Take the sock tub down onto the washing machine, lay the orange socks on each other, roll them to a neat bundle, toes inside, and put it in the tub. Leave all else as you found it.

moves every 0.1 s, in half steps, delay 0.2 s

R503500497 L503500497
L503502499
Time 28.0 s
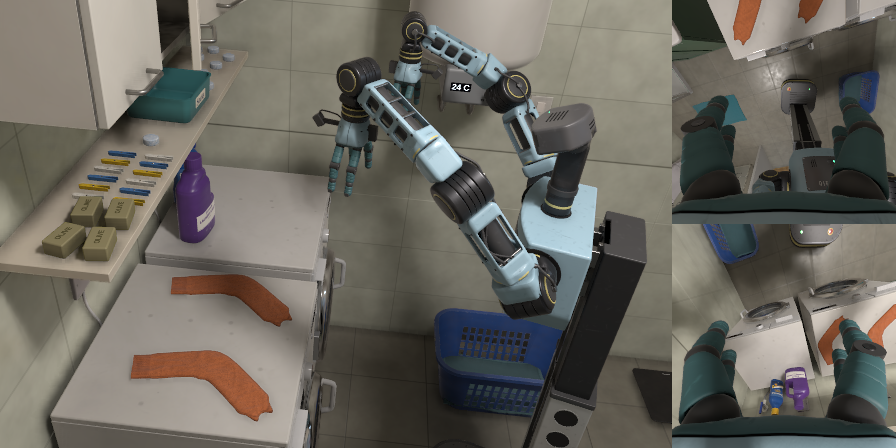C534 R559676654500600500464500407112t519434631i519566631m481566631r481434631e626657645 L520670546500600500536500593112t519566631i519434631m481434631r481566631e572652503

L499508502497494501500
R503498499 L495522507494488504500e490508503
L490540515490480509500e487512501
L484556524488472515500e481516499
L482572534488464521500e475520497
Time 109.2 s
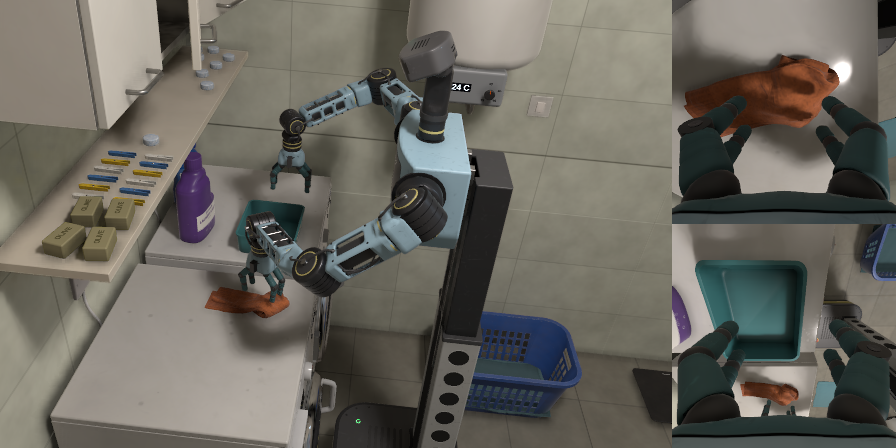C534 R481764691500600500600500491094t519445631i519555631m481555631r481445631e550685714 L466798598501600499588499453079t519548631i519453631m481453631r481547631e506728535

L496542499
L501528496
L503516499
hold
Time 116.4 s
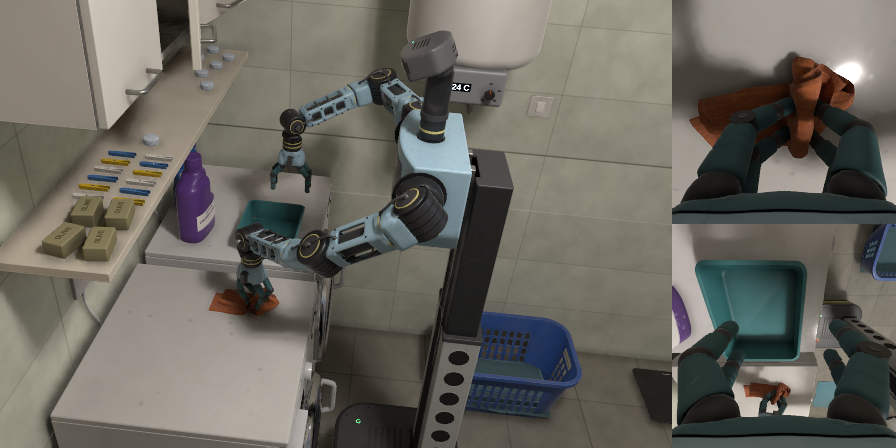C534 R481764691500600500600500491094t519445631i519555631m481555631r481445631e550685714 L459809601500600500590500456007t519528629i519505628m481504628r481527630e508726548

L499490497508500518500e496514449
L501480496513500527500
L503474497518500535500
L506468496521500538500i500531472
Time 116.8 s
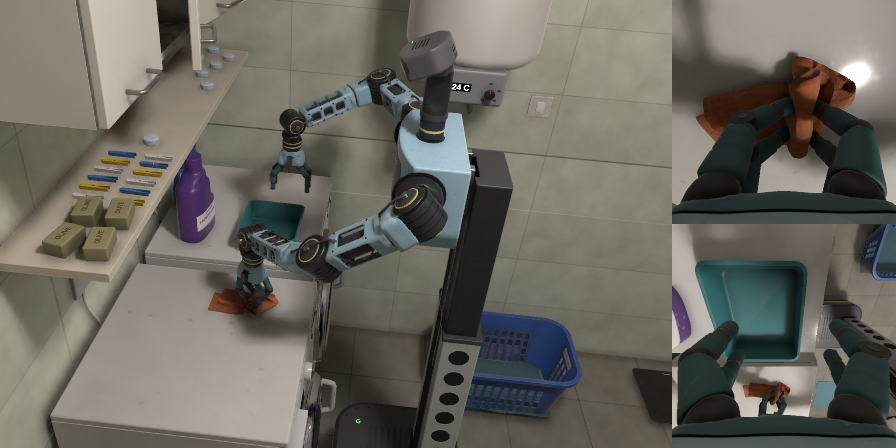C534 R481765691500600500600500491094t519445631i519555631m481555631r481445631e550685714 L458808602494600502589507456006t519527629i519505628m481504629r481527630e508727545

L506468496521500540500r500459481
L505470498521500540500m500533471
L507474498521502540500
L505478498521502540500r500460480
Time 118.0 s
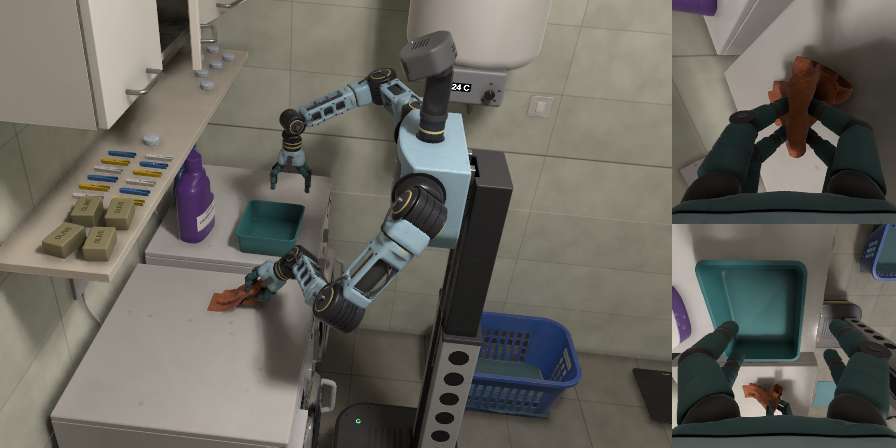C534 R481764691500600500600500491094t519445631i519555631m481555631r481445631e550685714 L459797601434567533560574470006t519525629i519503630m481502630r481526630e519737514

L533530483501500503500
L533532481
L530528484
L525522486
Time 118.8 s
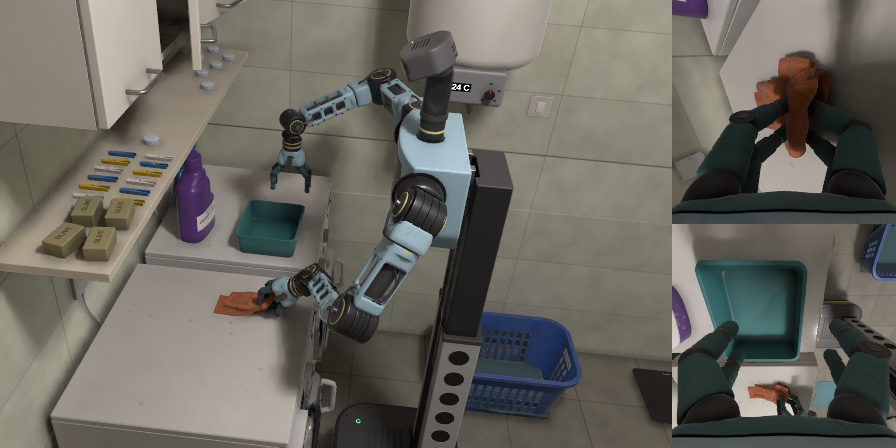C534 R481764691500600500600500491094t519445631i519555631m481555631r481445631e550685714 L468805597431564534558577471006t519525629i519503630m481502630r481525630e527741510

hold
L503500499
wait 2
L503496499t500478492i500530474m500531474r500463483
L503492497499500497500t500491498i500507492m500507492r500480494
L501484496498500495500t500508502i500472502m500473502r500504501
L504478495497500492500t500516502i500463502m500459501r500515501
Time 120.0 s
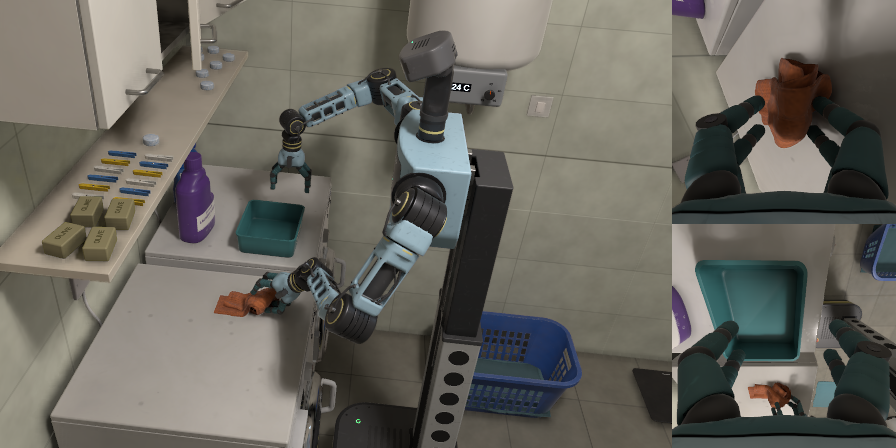C534 R481764691500600500600500491094t519445631i519555631m481555631r481445631e550685714 L469802596434568533561573470049t519538631i519472632m481470632r481535631e526740509

L520468488482500465500t500499500i500502500e459474506
L510464495481498460500m500502500
L500466500482496459500i500501500
L493470502482494459500m500501500
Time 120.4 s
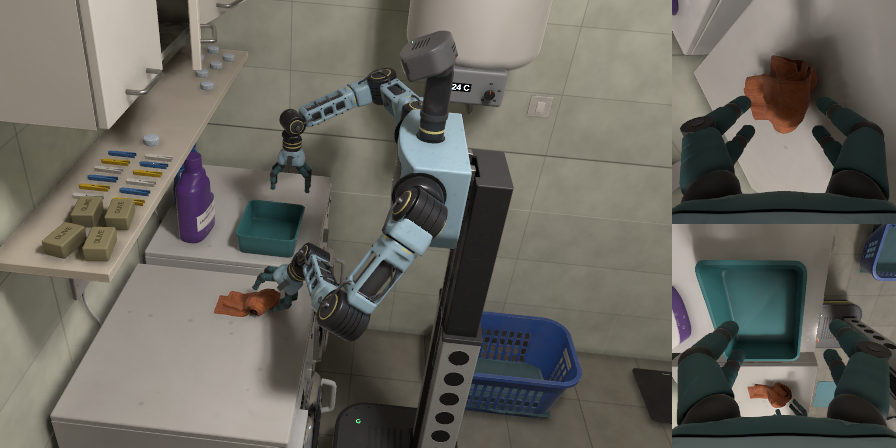C534 R481764691500600500600500491094t519445631i519555631m481555631r481445631e550685714 L473797594449582525574557463067t519541631i519458631m481458631r481542631e521736507

L486480503483488461500
L480488503487482463500
L475496503489476463500
L473500502488474465500
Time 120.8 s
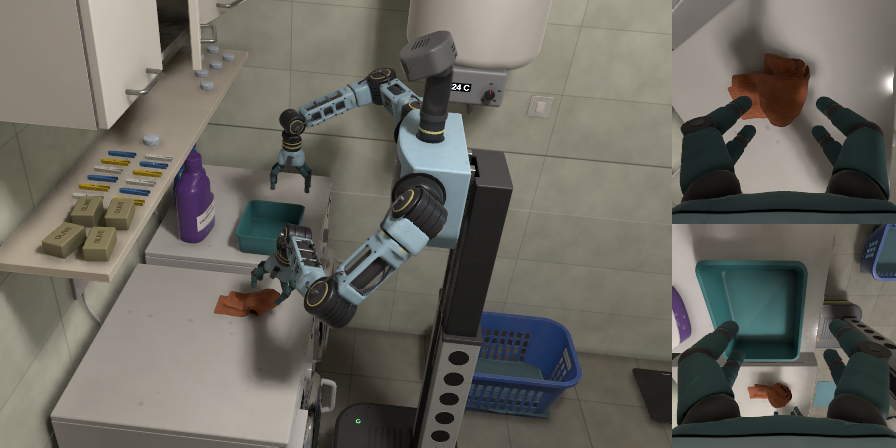C534 R481764691500600500600500491094t519445631i519555631m481555631r481445631e550685714 L472793594470594513587533463066t519541631i519459631m481459631r481542631e514733513

L473502502489474468500
L476502501490476470500
L480500501492480476500
L487500499494484483500
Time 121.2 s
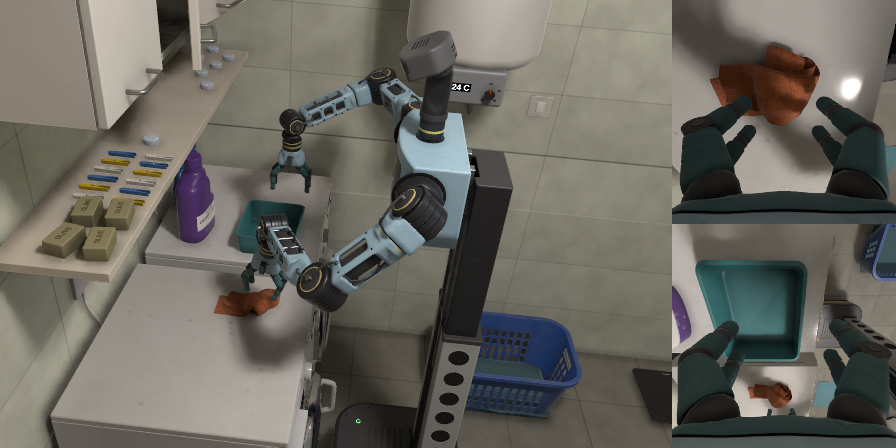C534 R481764691500600500600500491094t519445631i519555631m481555631r481445631e550685714 L467793595489599504596511475066t519541631i519459631m481459631r481542631e510731524

hold
L499500497
hold
L501498498500500500500
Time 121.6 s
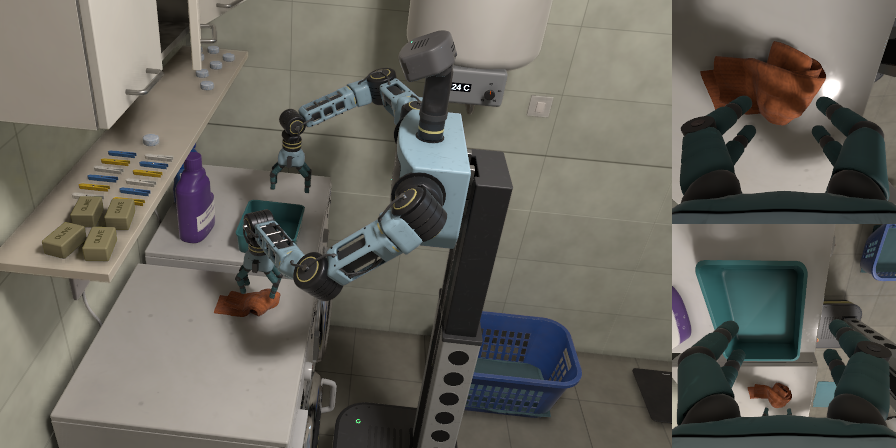C534 R481765691500600500600500491094t519445631i519555631m481555631r481445631e550685714 L465793595500600500599500484066t519541631i519459631m481459631r481542631e507729531

hold
hold
L493508506t500506500i500494500m500494500r500505500
L484520513t500507500i500493500m500493500r500507500
L473536524r500506500
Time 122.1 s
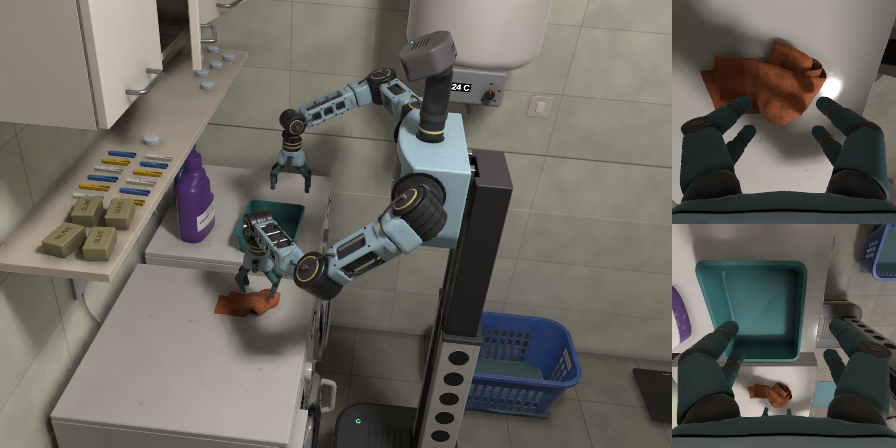C534 R481764691500600500600500491094t519445631i519555631m481555631r481445631e550685714 L465793595500600500599500484066t519541631i519459631m481459631r481542631e507729531

L467546530
L473548524
L484546513
L494540504
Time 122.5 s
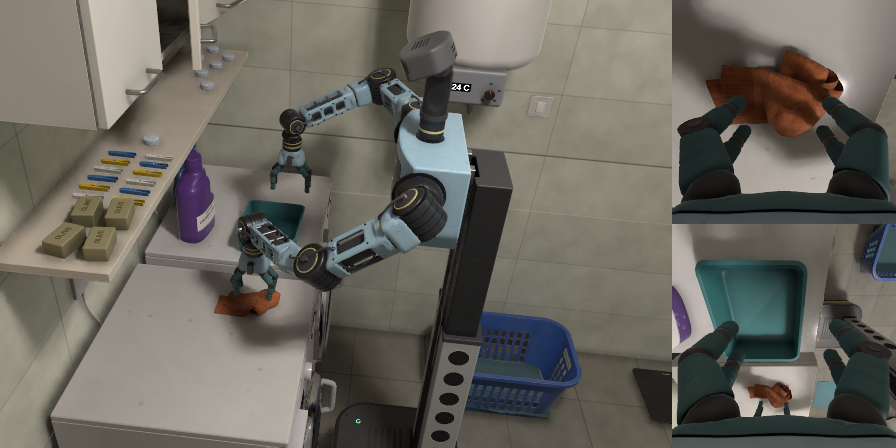C534 R481764691500600500600500491094t519445631i519555631m481555631r481445631e550685714 L461799599501600499599499484079t519548631i519453631m481453631r481547631e507728540

L501538498
L501530496
L501522496
hold
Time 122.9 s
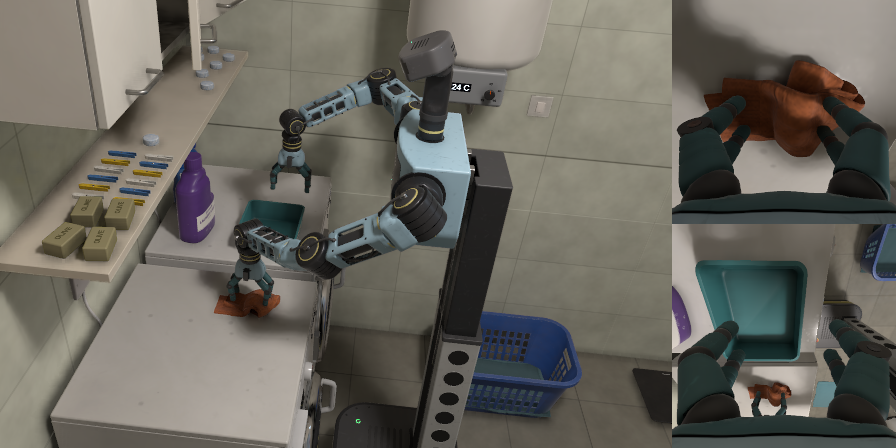C534 R481764691500600500600500491094t519445631i519555631m481555631r481445631e550685714 L459807601500600499599499484080t519548631i519452631m481452631r481548631e508727548

hold
hold
L501508496t500499501
Lt500498501
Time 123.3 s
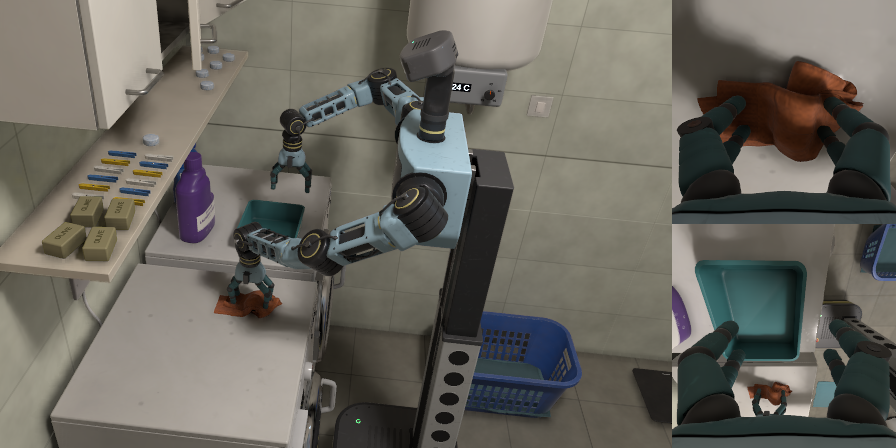C534 R481764691500600500600500491094t519445631i519555631m481555631r481445631e550685714 L459809601501600500599499484081t518549631i519452631m481452631r481548631e508726550

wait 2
Lt500494500i500505500m500506500r500495500
L501508498
Li500505500r500495500
Lt500493501i500505500m500506500r500494500
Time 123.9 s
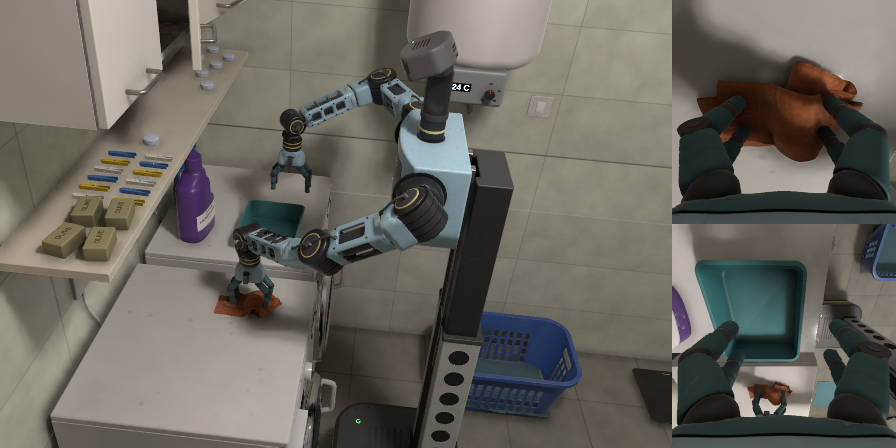C534 R481764691500600500600500491094t519445631i519555631m481555631r481445631e550685714 L459809601501600500599499484080t518548631i519453631m481453631r481548631e508726550

Lt500493501i500505500m500505500r500494500
Li500505500m500505500
Li500505500m500505500r500494500
Lt500494500i500505500m500505500r500494500
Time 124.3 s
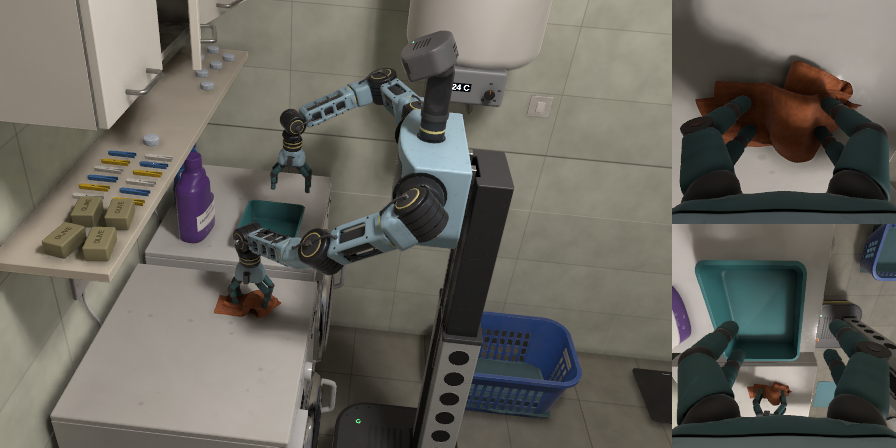C534 R481764691500600500600500491094t519445631i519555631m481555631r481445631e550685714 L459809601501600500599498484071t518545631i519459631m481460631r481544631e508726550

Li500505500m500505500
Lt500499500i500505500m500505500r500494500
Lt500500501i500505500m500505500r500494501
Li500505500m500505500
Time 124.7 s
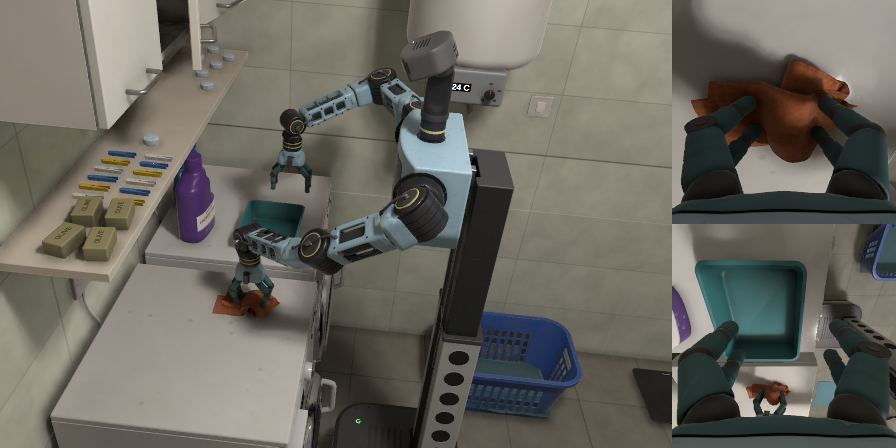C534 R481764691500600500600500491094t519445631i519555631m481555631r481445631e550685714 L459809601501600500599499484062t518542630i519464631m481465631r481540630e508726550

Li500505500m500505500r500495501
Li500505500m500505500r500495500
Li500505500m500505500
Li500505500m500505500r500495500
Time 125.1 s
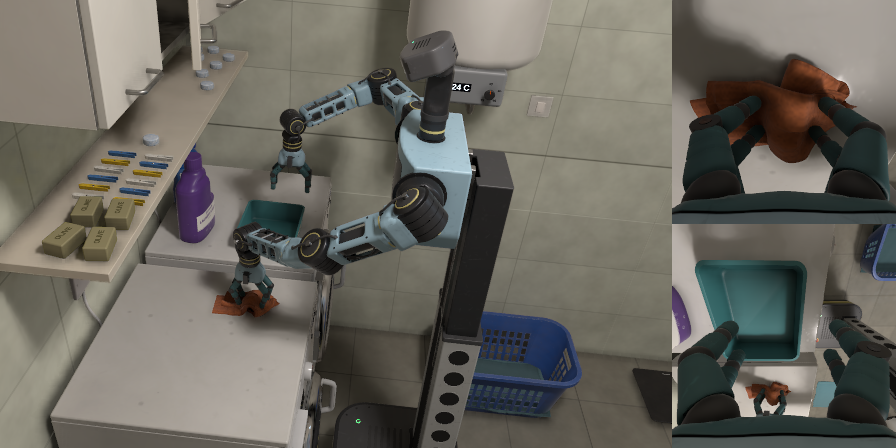C534 R481764691500600500600500491094t519445631i519555631m481555631r481445631e550685714 L459809601501600500599499484058t518543631i519469631m481470631r481537631e508726550

Li500505500m500505500r500501500
Li500505500m500505500r500501500
Li500505500m500505500
Li500505500m500505500
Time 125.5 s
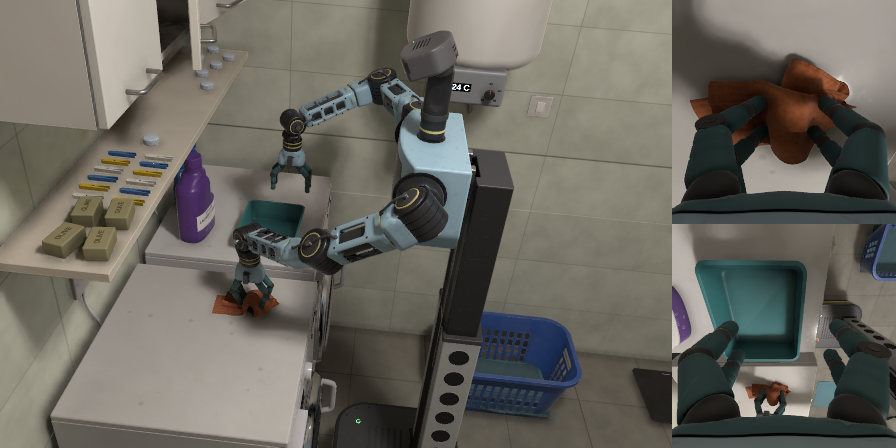C534 R481764691500600500600500491094t519445631i519555631m481555631r481445631e550685714 L459809601501600500599499484053t518543631i519474631m481474631r481537631e508726550

Li500505500m500505500
Li500505500m500505500
Li500505500m500505500
Li500505500m500505500
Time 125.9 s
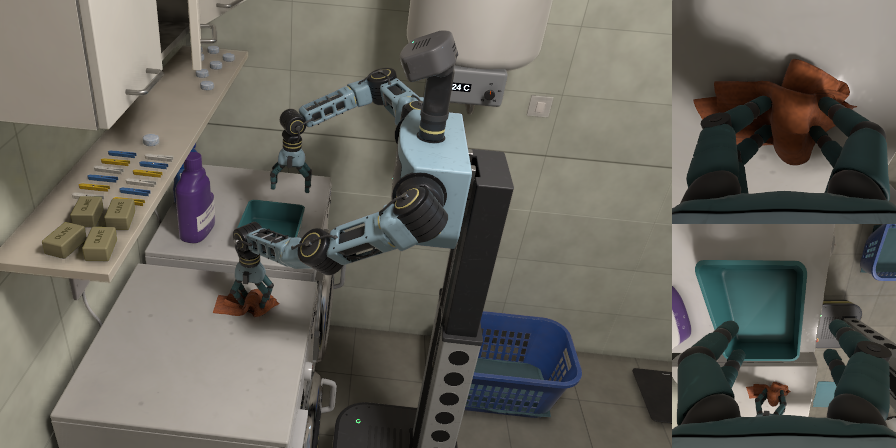C534 R481764691500600500600500491094t519445631i519555631m481555631r481445631e550685714 L459809601501600500599499484047t518543631i519480631m481480631r481538631e508726550

Li500505500m500505500
Li500505500m500505500
Li500505500m500505500
Li500505500m500506500
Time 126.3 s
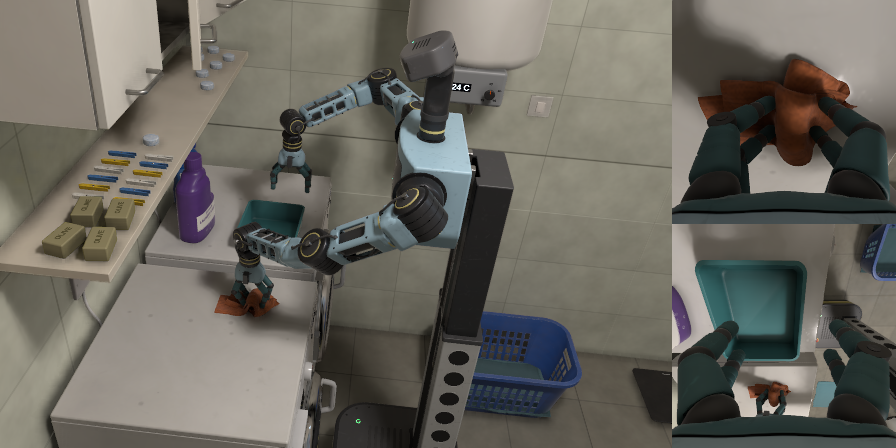C534 R481764691500600500600500491094t519445631i519555631m481555631r481445631e550685714 L459809601501600500599499484043t518543631i519484631m481485631r481538631e508726550

Li500505500m500506500
Li500506500m500506500
Lm500506499
Li500506499m500507499
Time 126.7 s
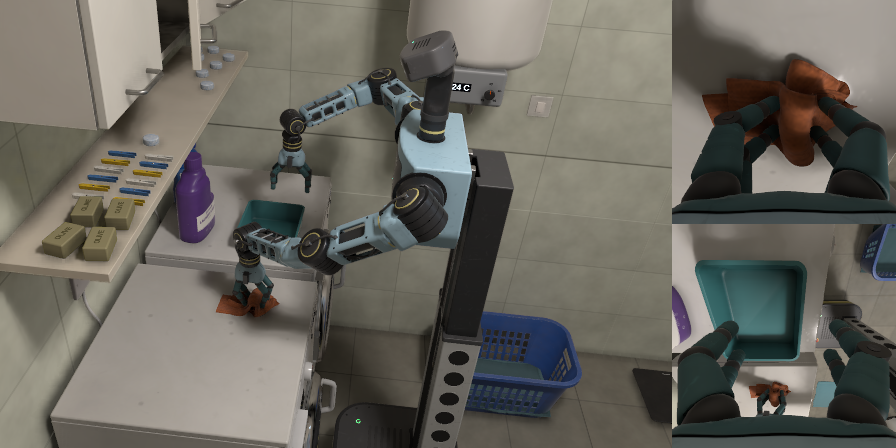C534 R481764691500600500600500491094t519445631i519555631m481555631r481445631e550685714 L458809601501600500599499484037t518543631i519490631m481490632r481538631e508726550

Li500506499m500507499
hold
Lt500493500i500508496m500508496r500490499
Lt500480498i500521486m500522485r500472494
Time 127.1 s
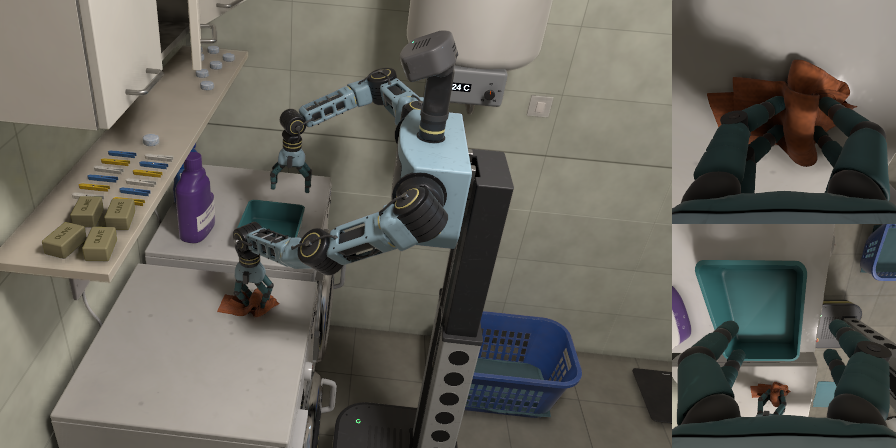C534 R481764691500600500600500491094t519445631i519555631m481555631r481445631e550685714 L458809601501600500599499484032t518544631i519496631m481495632r481539631e508726550

Lt500469494i500532474m500534473r500457486
Lt500468492i500532473m500534471r500456482
Lt500471492i500527478m500532474r500458482
L499506497
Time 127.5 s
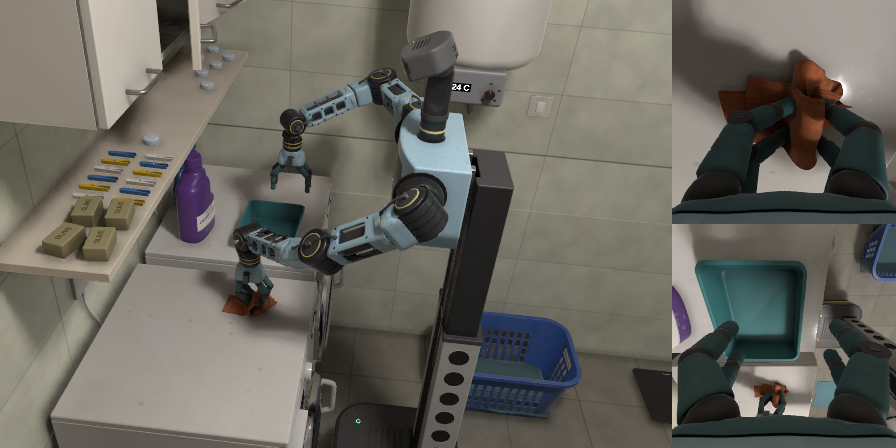C534 R481764691500600500600500491094t519445631i519555631m481555631r481445631e550685714 L459809601501600500599499484011t518535630i519507625m481504627r481531630e508726550

L497506497r500458481
L497506497r500457481
L496506499i500527477
hold
L497506497m500531473
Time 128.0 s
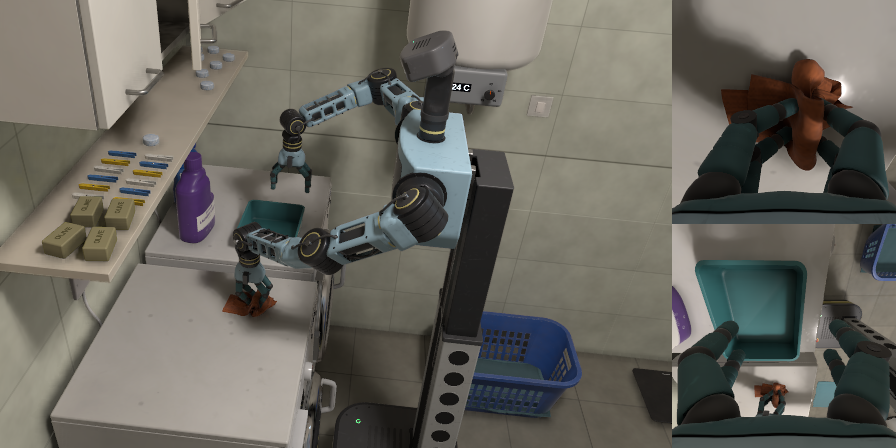C534 R481764691500600500600500491094t519445631i519555631m481555631r481445631e550685714 L458809601501600500599499484009t518534630i519508626m481505628r481531630e508726551

L497506497t500471492
L497506497
L497506497
L497506497
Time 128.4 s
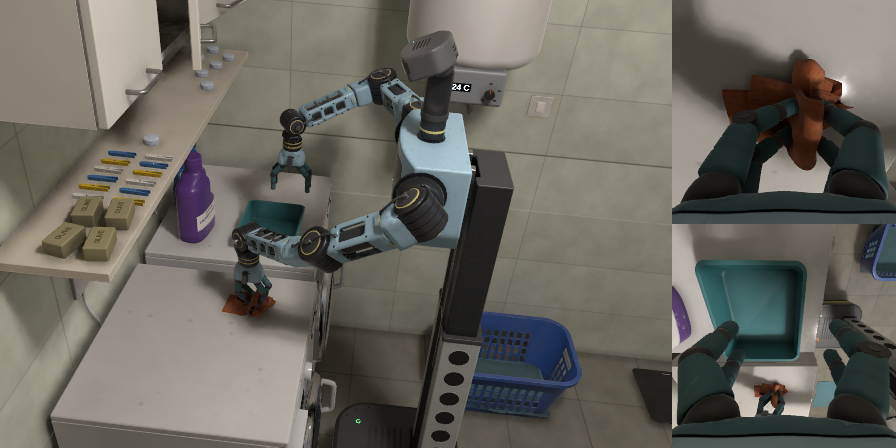C534 R481764691500600500600500491094t519445631i519555631m481555631r481445631e550685714 L458809601501600500599499484009t518534630i519508626m481505628r481531630e508725552

L496506499
hold
L497506497
L497506497
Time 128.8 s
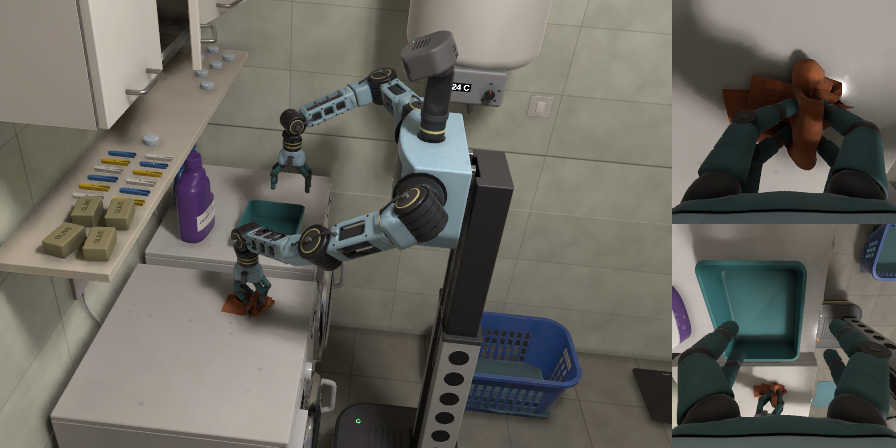C534 R481764691500600500600500491094t519445631i519555631m481555631r481445631e550685714 L457809601501600500599499484009t518534630i519508626m481505628r481531630e508724553

L497506497
L497506497
L497506497
L497506497
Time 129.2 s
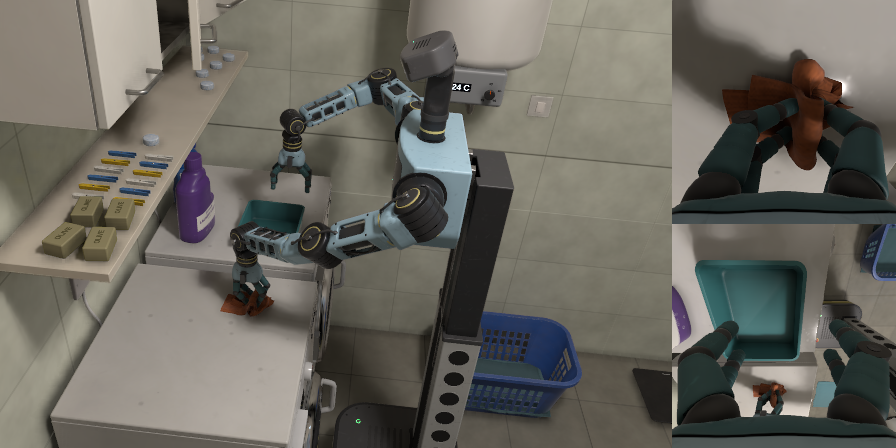C534 R481764691500600500600500491094t519445631i519555631m481555631r481445631e550685714 L456809601501600500599499484009t518534630i519508626m481505628r481531630e508724554

L497506497
L497506497
L497506497
L494504498500498506500
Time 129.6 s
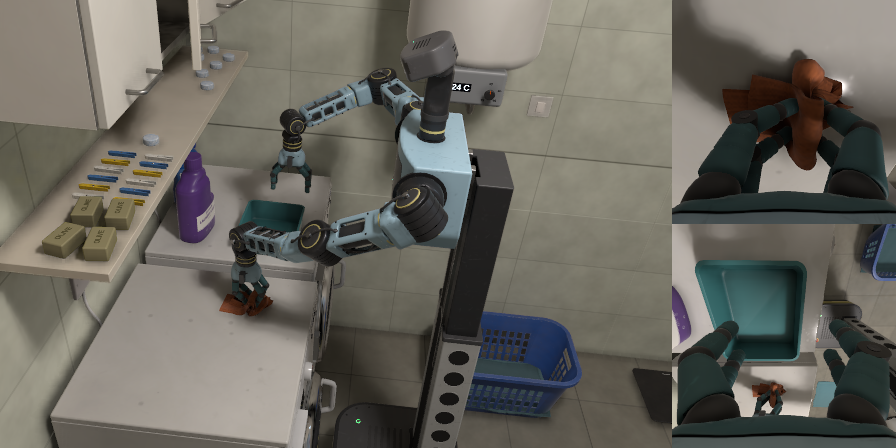C534 R481764691500600500600500491094t519445631i519555631m481555631r481445631e550685714 L456809601501600500599499484009t518534630i519508626m481505628r481531630e508723555

L496498499501498513500
L499490497504500523500
L502480494507500533500i500527476e498538407
L504472495508500540500m500531472e500532406
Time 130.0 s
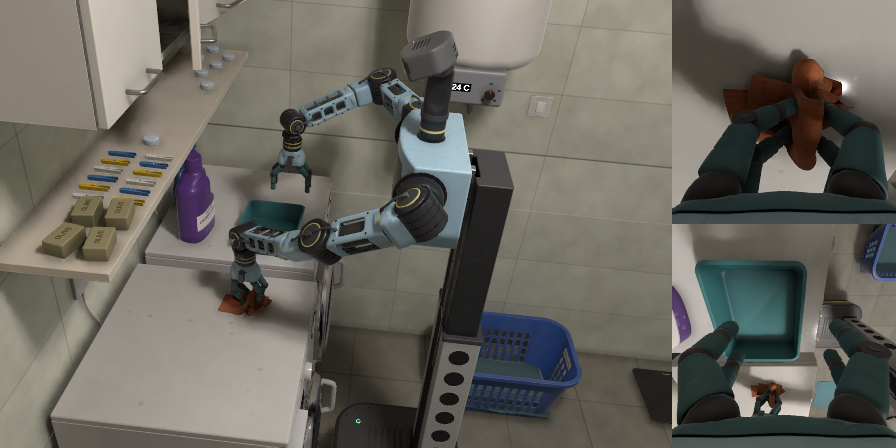C534 R481764691500600500600500491094t519445631i519555631m481555631r481445631e550685714 L455809602500600500599500484009t518534630i519508626m481505628r481531630e508723554

L508468497507500543500
L510468497509500544500i500528474
L509468499508500546500
L507474498508502546500
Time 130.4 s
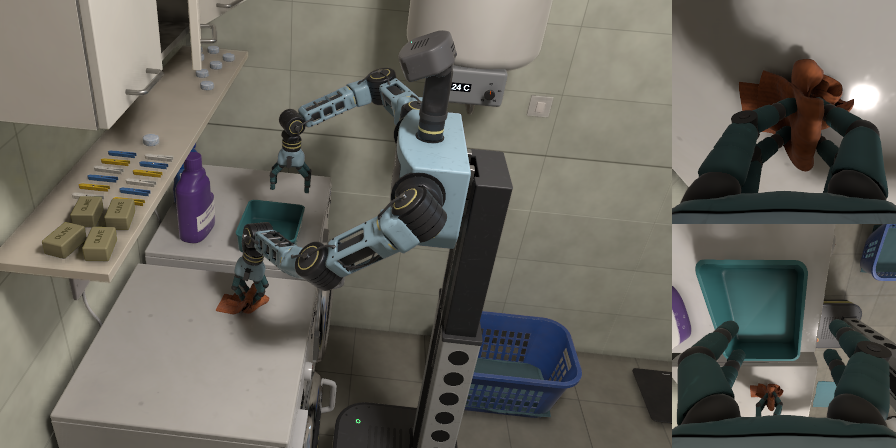C534 R481764691500600500600500491094t519445631i519555631m481555631r481445631e550685714 L454804601477597503596523485009t518532630i519507627m481504629r481530630e508729538

L505478498509502544500r500457480
L505482498509500544500
L505484498509500544500m500532470
L505486498507500543500t500473491
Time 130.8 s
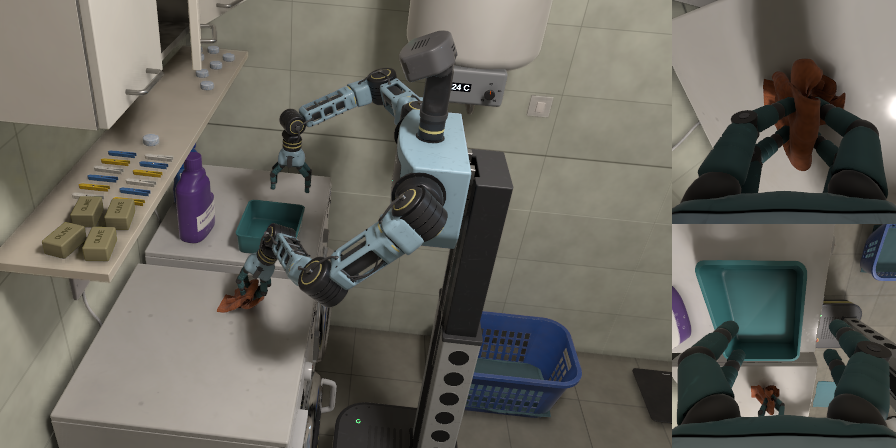C534 R481764691500600500600500491094t519445631i519555631m481555631r481445631e550685714 L454799602452587507586549486009t518532630i519506628m481504629r481529630e511733529

L510488497506500541500t500473491i500530472
L516498498505500532500e514512491
L523510496505502521500
L530520495504502512500
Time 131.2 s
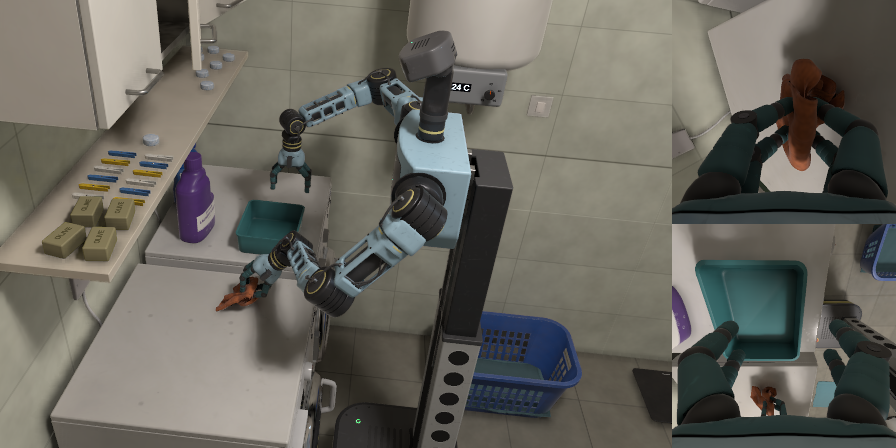C534 R481764691500600500600500491094t519445631i519555631m481555631r481445631e550685714 L454797601433574510573568488009t518531630i519505629m481503630r481529630e514736525

L533526492m500533469
L536530490
L536530490499500502500
L533528493
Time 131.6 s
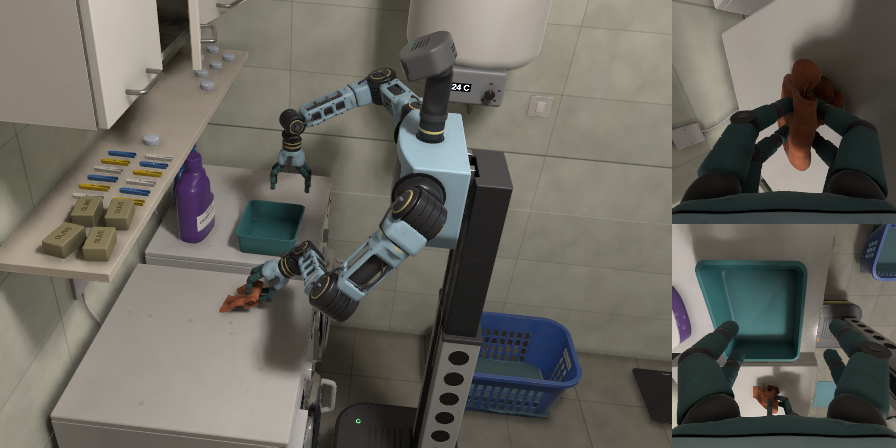C534 R481764691500600500600500491094t519445631i519555631m481555631r481445631e550685714 L458799601425565512564576490009t518530629i519505629m481503630r481528630e517738524

L526522495
L517514496
hold
L506504496i500532471
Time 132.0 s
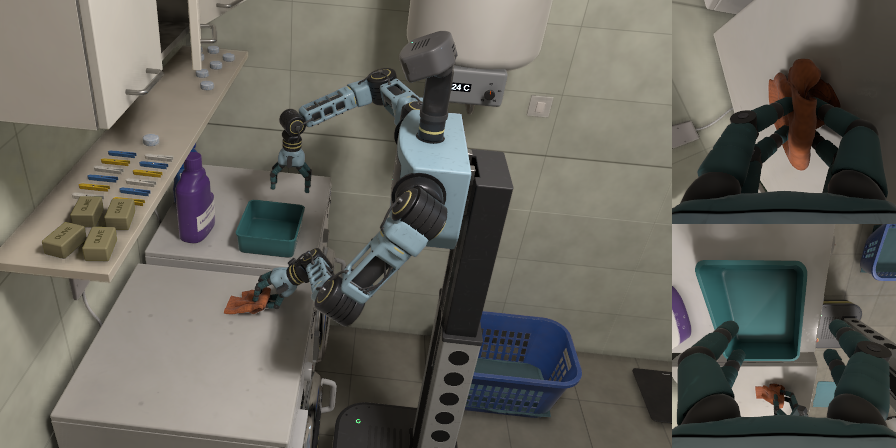C534 R481764691500600500600500491094t519445631i519555631m481555631r481445631e550685714 L464804600424564512563577489009t518530629i519504629m481503630r481528630e520740524

L503502497
hold
hold
hold
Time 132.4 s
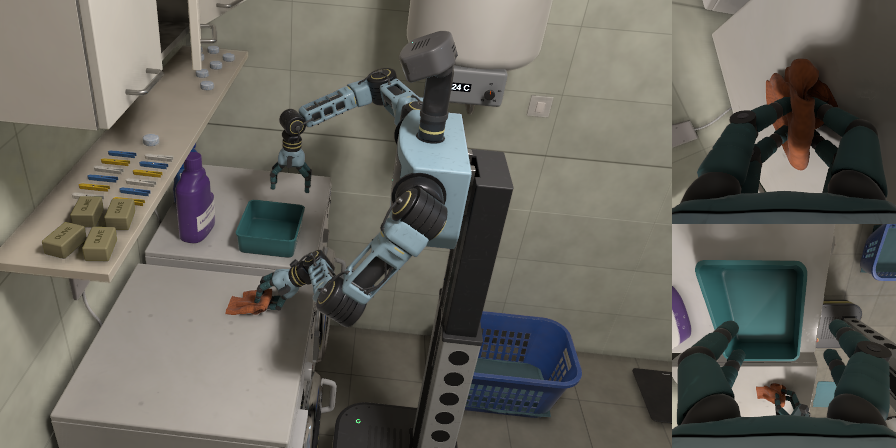C534 R481764691500600500600500491094t519445631i519555631m481555631r481445631e550685714 L465805600424564512563577490009t518529629i519504629m481503630r481528630e521741523

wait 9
L501498496
L503494497499500497500t500480495i500524480m500525479r500465486
L503486497498500495500t500495500i500494498m500496497r500487497
L505480498499500491500t500510502i500463503m500463502r500509501
L512474496498500489500t500515502i500457502m500461501r500517501
R502498494 L521472495498500482500t500517501i500454499m500456498r500521501
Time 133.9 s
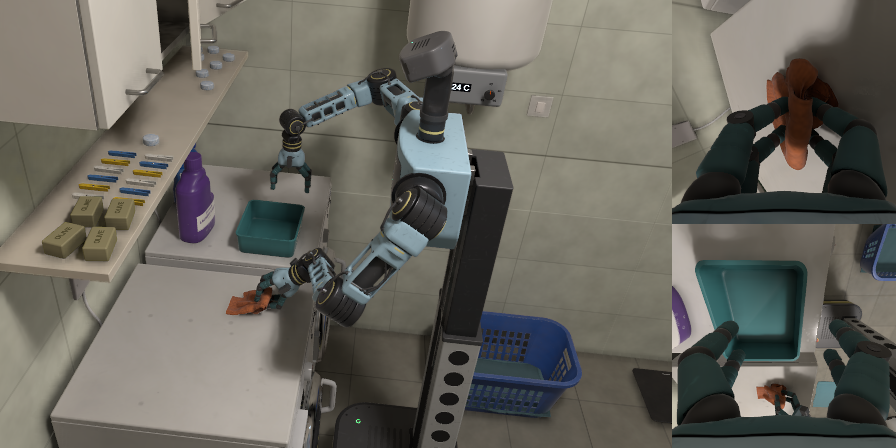C534 R481764691500600500600500491094t519445631i519555631m481555631r481445631e550685714 L465803600426566512565575489013t518528630i519499630m481497631r481526630e521740523

R499502480 L526470493495498474500t500509500i500474498m500475498r500514500e485486490
R496508462 L528470494493498467500t500502500i500490499m500489499r500505500e481484493
R489516434 L521468495493500463500i500500499m500499500e477480499
R484522410 L510466495494500459500i500502500m500502500r500499500
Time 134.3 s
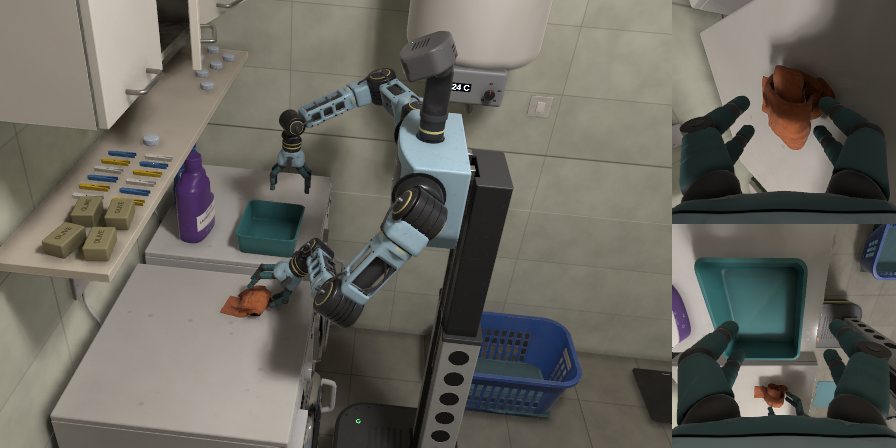C534 R481765690500600500600500491094t519445631i519555631m481555631r481445631e550685714 L469799599434575510574567488073t518544631i519455631m481455631r481544631e519739520

R480526391 L505464487494500459500i500502500m500502500r500499500
R479530382 L502464473494500461500
R479530378 L504466446495498468500
R480530374500498500500e416514446 L504468418496498477500
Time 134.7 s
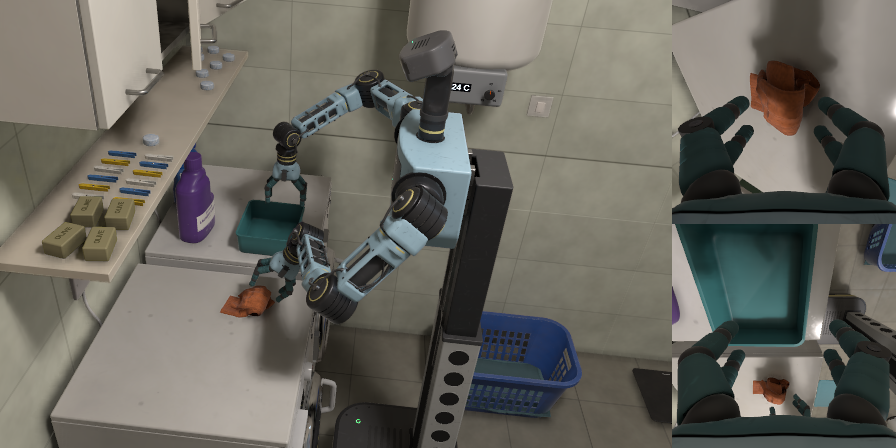C534 R478768677500600500600500491094t519445631i519555631m481555631r481445631e541686711 L471794598451587508586549486071t518543631i519456631m481456631r481544631e515736520

R479530374e415516437 L505470394498496482500
R479530374e418518429 L507472378499496487500
R479532374499498502500 L507474372498496489500
R479530374 L508474370498496489500
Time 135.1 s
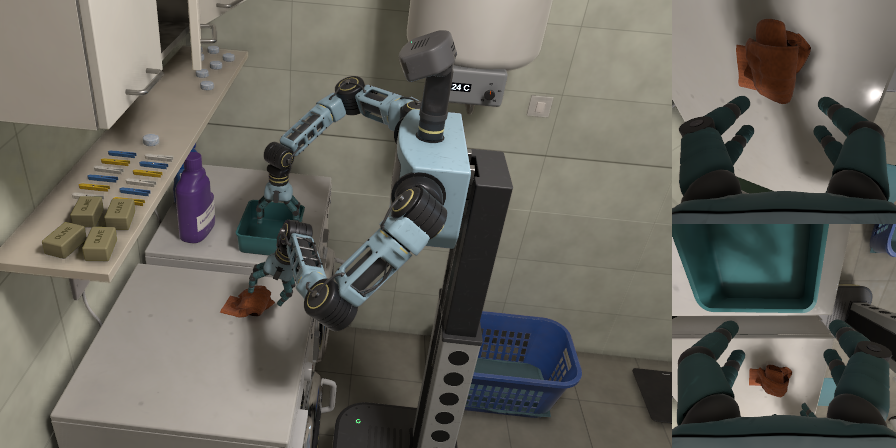C534 R473775653500600501600500492094t519445631i519555631m481555631r481445631e526689702 L472788583467594505593534487070t518543631i519457631m481457631r481544631e514732510

R478532375497498501500 L507474372496496488500
R480532376497498501500 L507474372496496488500e534440408
R480532376 L505474371497496490500
R479530378499498502500 L505474371497496490500
